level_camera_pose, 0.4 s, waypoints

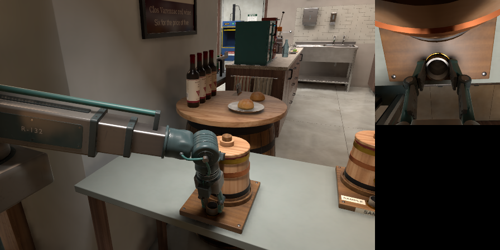R 64 507 643, 12 96 25, 90 0 -44, 38. Base. Camera 557, -1 36 93, 100 2 0
R516627411512596525590500456038 B500500500

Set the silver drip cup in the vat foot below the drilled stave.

R516628411512596525590500456028
